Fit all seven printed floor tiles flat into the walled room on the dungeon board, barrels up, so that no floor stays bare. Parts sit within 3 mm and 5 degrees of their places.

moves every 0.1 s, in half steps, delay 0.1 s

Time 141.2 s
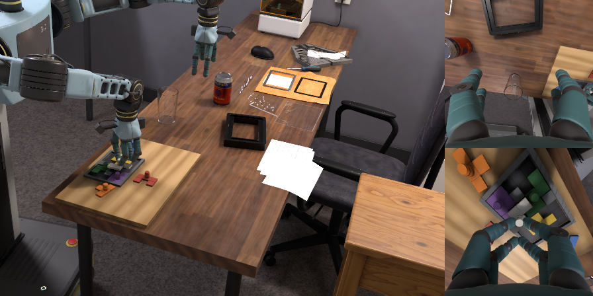C531 R451714583500600501448499586008t519489631i519513630m481505630r481493630e415629522 L501668660500600500483500401112t519566631i519434631m481434631r481566631e441628705

R498508500
hold
hold
hold
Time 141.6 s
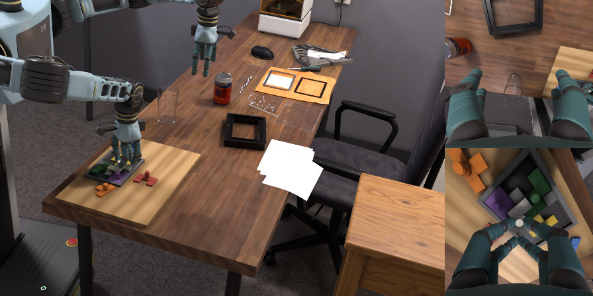C531 R451716583499600500448499586008t519489631i519513630m481505630r481493630e415630522 L501668660500600500483500401112t519566631i519434631m481434631r481566631e441628705

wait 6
R498500500
R498502500
R498506500
R498508500
R498510500
R498510498
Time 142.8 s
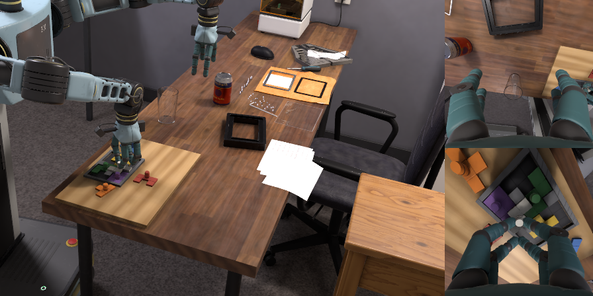C531 R451717583499600500448499586008t519489631i519513630m481505630r481493630e416631523 L501668660500600500483500401112t519566631i519434631m481434631r481566631e441628705

R498508498
R498506498
R498504500
hold
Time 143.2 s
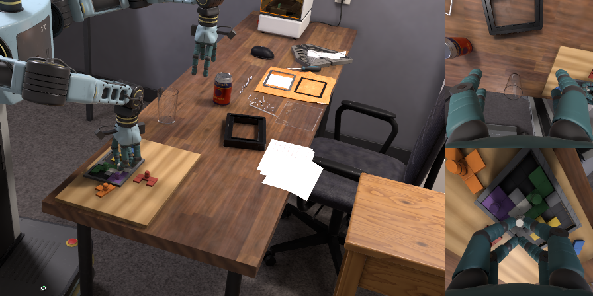C531 R451718583499600500448499586008t519489631i519513630m481505630r481493630e416631523 L501668660500600500483500401112t519566631i519434631m481434631r481566631e441628705

Rt500507497i500487494
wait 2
Rt500504499i500493498m500494498r500506498
Rt500501500i500501500m500499500r500499500
Rt500498500i500503500m500502500r500498500
Rt500496500i500504500m500504500r500496500
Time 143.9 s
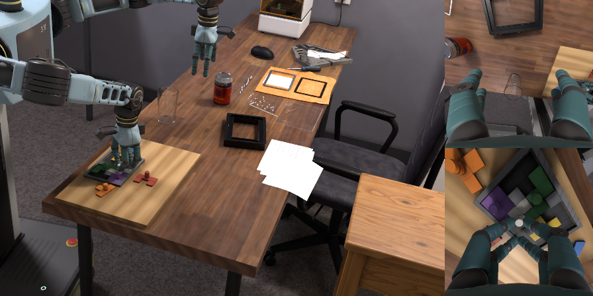C531 R451718583499600500448499586010t519488631i519514631m481505631r481492631e416632523 L501668660500600500483500401112t519566631i519434631m481434631r481566631e441628705

Rt500490500i500510500m500514500r500489500
Rm500514500r500489500
Rt500495500i500503500r500491500
hold
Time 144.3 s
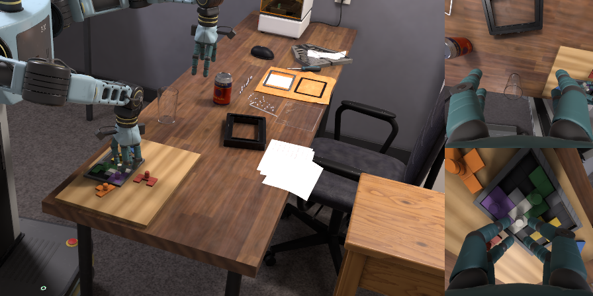C531 R451719583499600500448499586027t519479631i519522631m481517631r481482631e416632523 L501668660500600500483500401112t519566631i519434631m481434631r481566631e441628705

R498488500
R498468500i500499500
R502454498m500501500
R506456496500502498500
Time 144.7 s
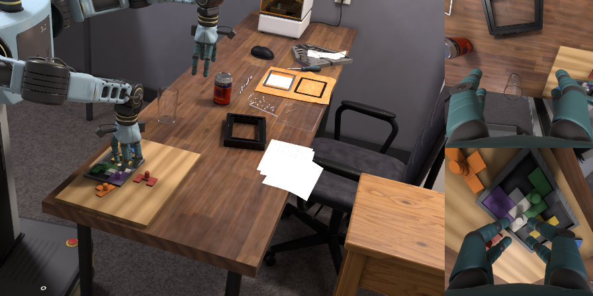C531 R451716583499600501448499586026t519479631i519521631m481520631r481479631e416631523 L501668660500600500483500401112t519566631i519434631m481434631r481566631e441628705

R526468490500504498500e500488504
R556484482500510500500e508498512
R584492474500514500500e516510520
R598498468500516500500e522516528
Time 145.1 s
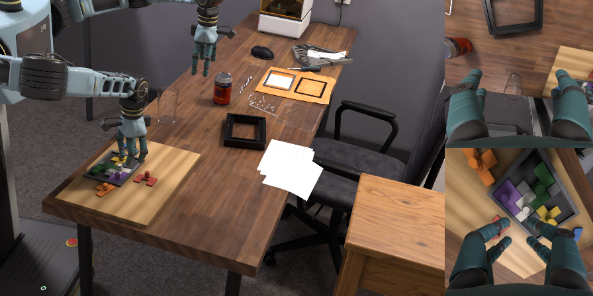C531 R457711581499600501451499587026t519479631i519521631m481521631r481479631e415628522 L501668660500600500483500401112t519566631i519434631m481434631r481566631e441628705

R588502472500514498500
R560506480498510498500
R532506488
hold
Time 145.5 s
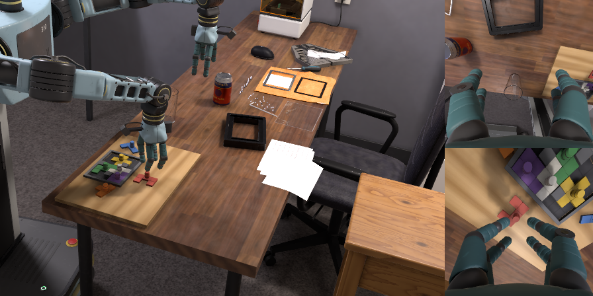C531 R471711577499600500458499591026t519479631i519521631m481521631r481479631e418631526 L501668660500600500483500401112t519566631i519434631m481434631r481566631e441628705

hold
hold
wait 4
R498508500t500505500i500496500m500495500r500505500
R500518500
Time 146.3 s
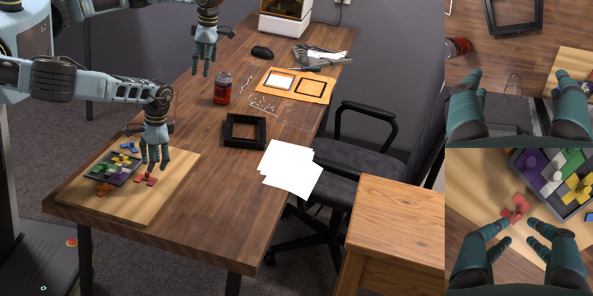C531 R472712576500600500458500591026t519479631i519521631m481521631r481479631e419632527 L501668660500600500483500401112t519566631i519434631m481434631r481566631e441628705

R500528500t500505500m500495500r500505500
R498530500t500505500i500496500m500495500r500505500
R496526500t500505500i500496500m500495500r500505500
R498518500t500505500m500495500r500505500
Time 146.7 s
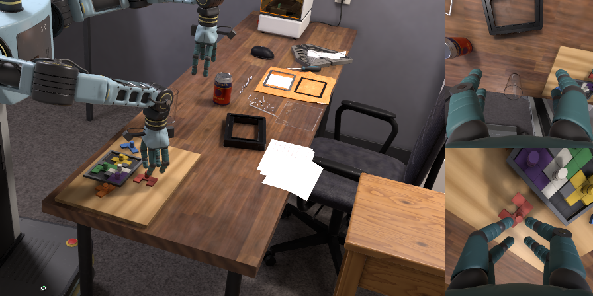C531 R472716576500600500458500591016t519485631i519517631m481516631r481485631e419634528 L501668660500600500483500401112t519566631i519434631m481434631r481566631e441628705

R498510500t500505500i500496500m500495500r500505500
Rt499500500i500501500m500495500r500505500
Rt500499500m500495500r500505500
Ri500501500m500495500r500505500
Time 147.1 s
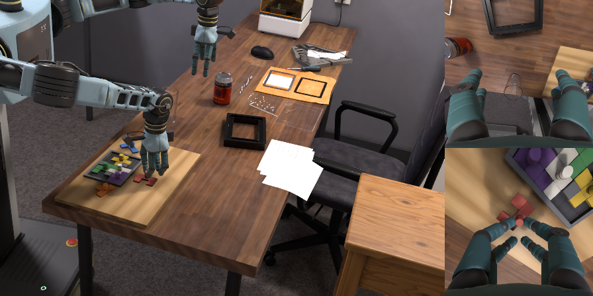C531 R472718577500600500458500591010t518488631i519514631m481510631r481490631e420635528 L501668660500600500483500401112t519566631i519434631m481434631r481566631e441628705

Rt500502500i500499500m500499500r500501500
Rt500505498i500494498m500495497r500505497
Rt500508497i500489496m500490495r500510495
Rt500509496i500487495m500488494r500512494
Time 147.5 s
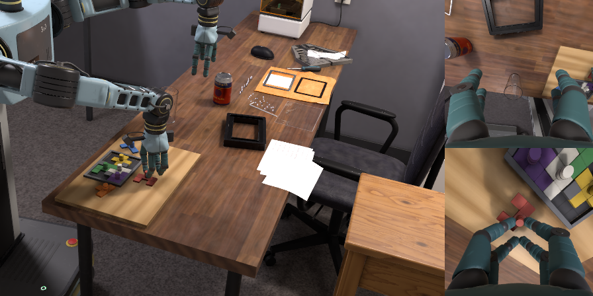C531 R472718577500600500458500591009t518489631i519514631m481507631r481494631e420635528 L501668660500600500483500401112t519566631i519434631m481434631r481566631e441628705

hold
hold
R498490498i500487495
R498480500
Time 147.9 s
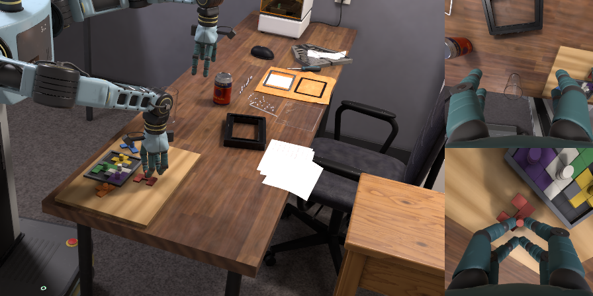C531 R472718577500600500458500591008t518490630i519514630m481506630r481494630e420635528 L501668660500600500483500401112t519566631i519434631m481434631r481566631e441628705

R498464500
R498456500
R498464500
hold
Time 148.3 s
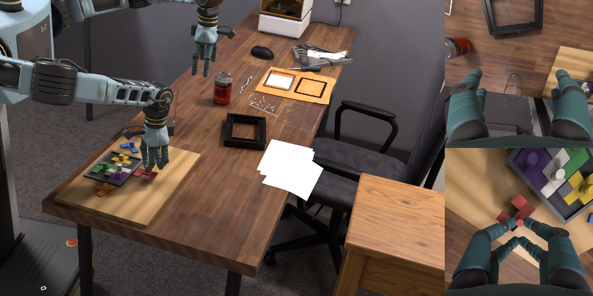C531 R472713577500600500458500591008t518490630i519514630m481506630r481494630e419633527 L501668660500600500483500401112t519566631i519434631m481434631r481566631e441628705

hold
hold
hold
R494488502500496500500e500488504
R488480508500488500500
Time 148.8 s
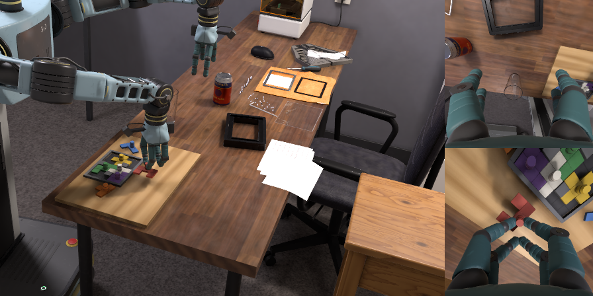C531 R472711577500600500458500591008t518490630i519514630m481506630r481494630e419632527 L501668660500600500483500401112t519566631i519434631m481434631r481566631e441628705

R472480522500466500500
R452488538502442500500
R432494554502416500500
R418498562500398500500e502494506
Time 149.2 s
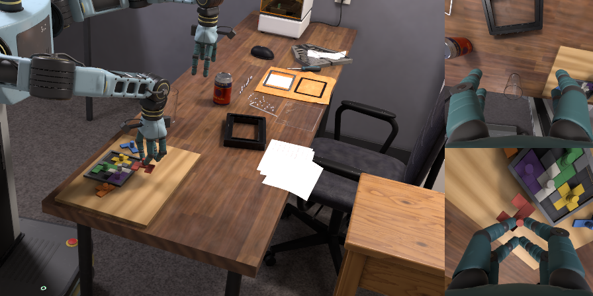C531 R468709580500600500444500583007t518490630i519514630m481506630r481494630e418630527 L501668660500600500483500401112t519566631i519434631m481434631r481566631e441628705

R408500566500390500500e504492510
R404500566500386500500e506496512
R402500564500386502500e508498514
R402500558500386502500e510498520
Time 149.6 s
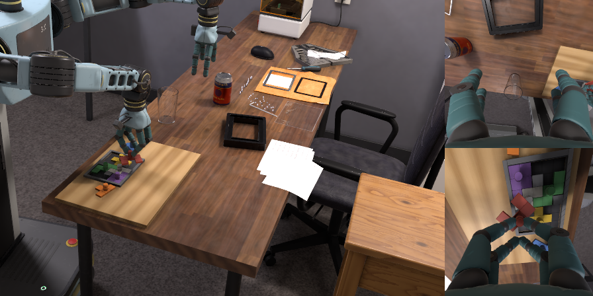C531 R454709590501600500407501536007t518490630i519514630m481506630r481494630e418629527 L501668660500600500483500401112t519566631i519434631m481434631r481566631e441628705

R410500552500394502500e510498520
R422500542500408502500e510500520
R444506530500436502500
R466512516500462502500
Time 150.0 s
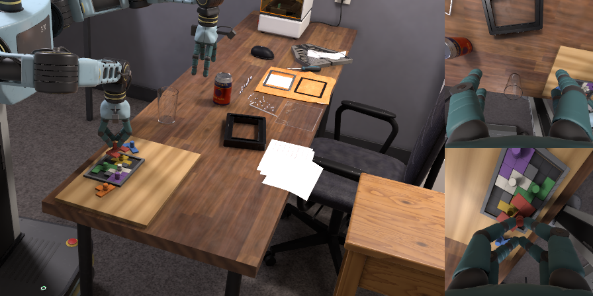C531 R439709600500600499403500475007t518490630i519514630m481506630r481494630e420628531 L501668660500600500483500401112t519566631i519434631m481434631r481566631e441628705

R482522508502482502500
R492530502
R496528500
R498522498
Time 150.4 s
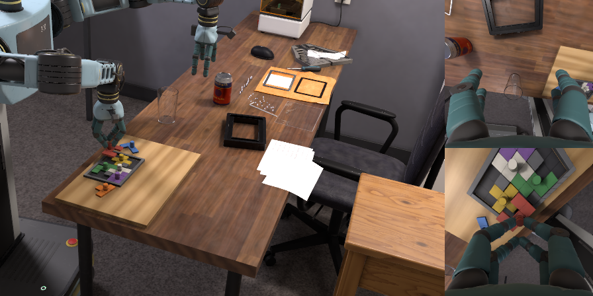C531 R435712602499600500409499459007t518490630i519514630m481506630r481494630e421630532 L501668660500600500483500401112t519566631i519434631m481434631r481566631e441628705

R498514500
hold
hold
R498500498500500498500
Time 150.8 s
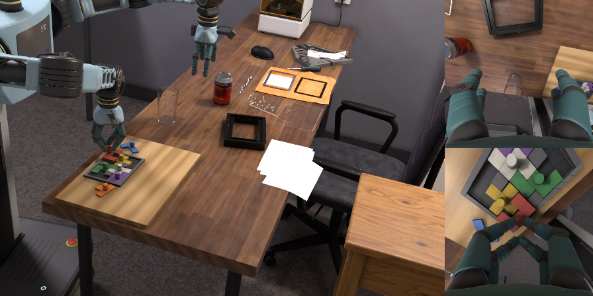C531 R435715602499600500409499459007t518490630i519514630m481506630r481494630e421631533 L501668660500600500483500401112t519566631i519434631m481434631r481566631e441628705

hold
hold
hold
hold
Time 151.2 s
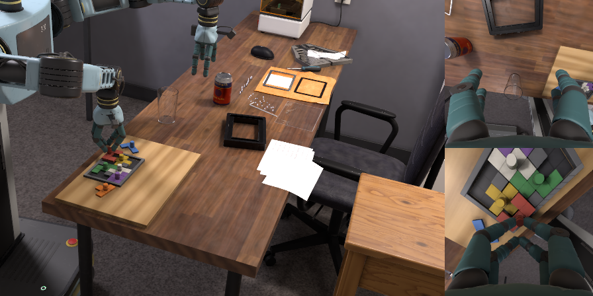C531 R435715602500600500409500459007t518490630i519514630m481506630r481494630e421631532 L501668660500600500483500401112t519566631i519434631m481434631r481566631e441628705

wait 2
R498500498
R498502498
R498504498
R498508498
R498508498
R498510500
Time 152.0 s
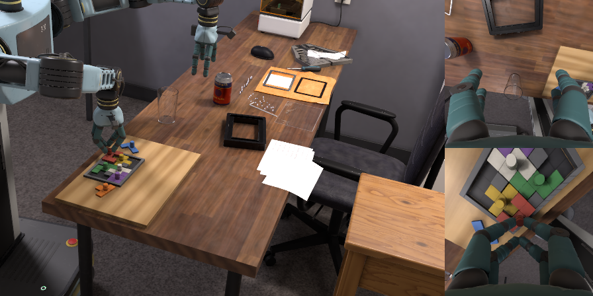C531 R435716602500600500409500459007t518490630i519514630m481506630r481494630e421632532 L501668660500600500483500401112t519566631i519434631m481434631r481566631e441628705

R498510500
R498510500
hold
R498504500
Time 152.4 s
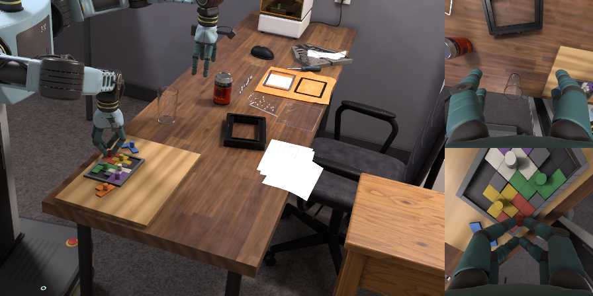C531 R435718602500600500409500459007t518490630i519514630m481506630r481494630e422633533 L501668660500600500483500401112t519566631i519434631m481434631r481566631e441628705

hold
Rt500507498
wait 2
Rt500504499i500493498m500495498r500505498
Rt500500499i500501500m500499500r500499500
Rt500498500i500502500m500502500r500498500
Rt500496500i500504500m500504500r500496500
Rt500490500i500510500m500513500r500488500
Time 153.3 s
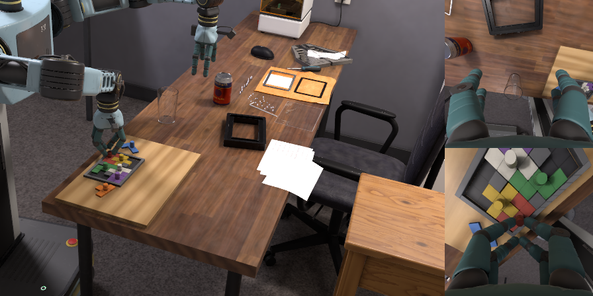C531 R435718602500600500409500459010t518488631i519515631m481507631r481493631e422633533 L501668660500600500483500401112t519566631i519434631m481434631r481566631e441628705

Rr500488500
Rt500494500i500504500m500510500r500490500
Ri500499500
R498488498
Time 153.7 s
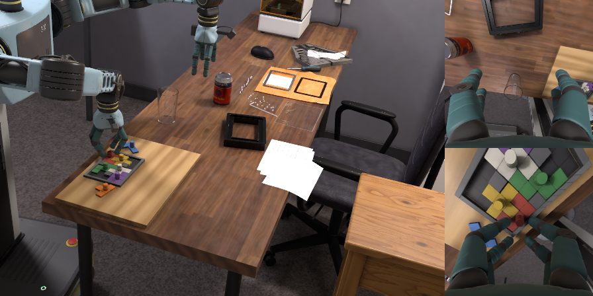C531 R435719602500600500409500459028t518479631i519523631m481518631r481482631e422633533 L501668660500600500483500401112t519566631i519434631m481434631r481566631e441628705

R498466498
R500454502500502500500
R504456506500506500500
R520470524500518500500e508486526
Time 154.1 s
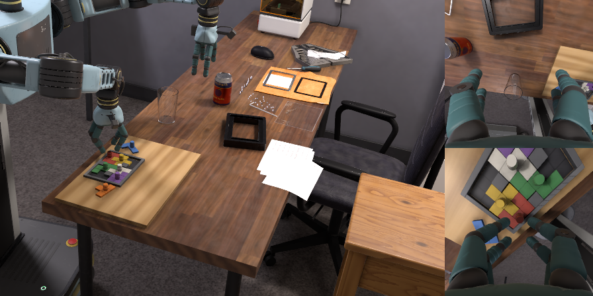C531 R435714602500600500409500459026t518479631i519521631m481521631r481480631e421631532 L501668660500600500483500401112t519566631i519434631m481434631r481566631e441628705

R544484552500536500500e522498556
R564494574500550500500e530506580
R576498586500560500500
R566502578500554500500
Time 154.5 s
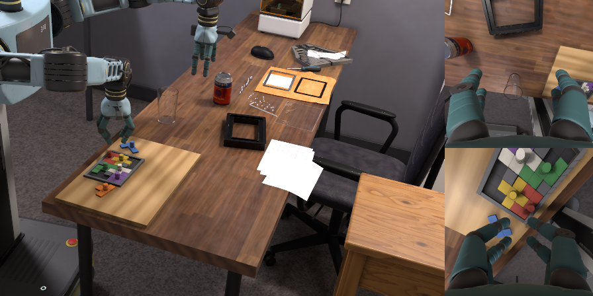C531 R441711609500600500403499474026t518479631i519521631m481521631r481479631e424630539 L501668660500600500483500401112t519566631i519434631m481434631r481566631e441628705

R546504554502538498500
R524506530502522498500
hold
hold
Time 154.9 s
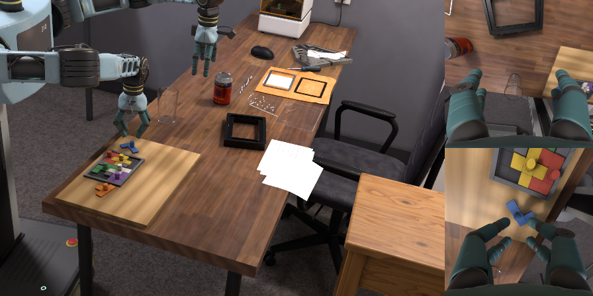C531 R450711619499600500400499499026t518479631i519521631m481521631r481479631e427633550 L501668660500600500483500401112t519566631i519434631m481434631r481566631e441628705

hold
hold
hold
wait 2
R498510498t500505500i500496500m500496500r500504500
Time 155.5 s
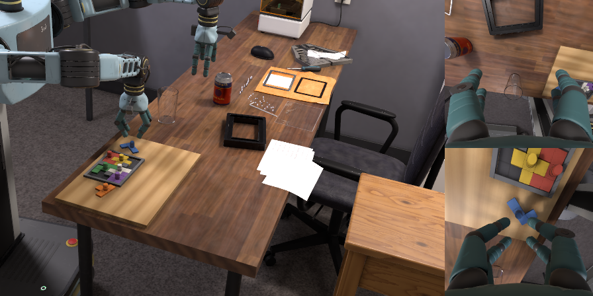C531 R451712620500600500400500501026t518479631i519521631m481521631r481479631e427633551 L501668660500600500483500401112t519566631i519434631m481434631r481566631e441628705

R498520498
R498528498t500505500i500496500m500496500r500504500
R498530498t500505500i500496500m500496500r500504500
R498526498t500505500i500496500m500496500r500504500
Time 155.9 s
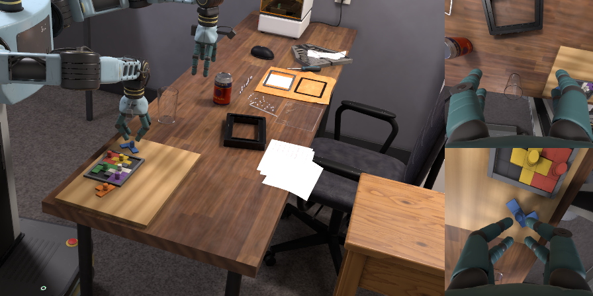C531 R451715620499600500400499501017t518484631i519517631m481517631r481483631e427635551 L501668660500600500483500401112t519566631i519434631m481434631r481566631e441628705

R498518498t500505500i500496500m500496500r500504500
R498510498t500505500i500496500m500496500r500504500
Rt501500500i500501500m500496500r500504500
Rt500499500i500501500m500496500r500504500
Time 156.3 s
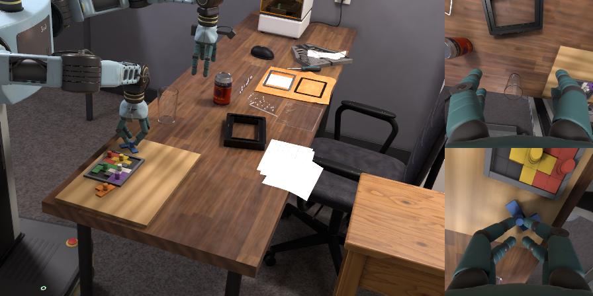C531 R451718620500600500400500501009t518489631i519514631m481512631r481488631e428637551 L501668660500600500483500401112t519566631i519434631m481434631r481566631e441628705

Rm500496501r500504501
Rm500496501r500504501
Rm500495500r500505500
Rt500503499i500497499m500497499r500503499
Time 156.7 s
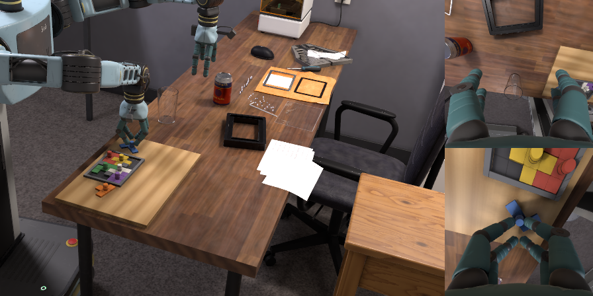C531 R451718620500600500400500501012t518487631i519515631m481508632r481492632e428637551 L501668660500600500483500401112t519566631i519434631m481434631r481566631e441628705

Rt500507497i500491497m500493496r500507496
Rt500509496i500487495m500489494r500511494
Rt500509497i500486495m500488494r500512494
R498490498
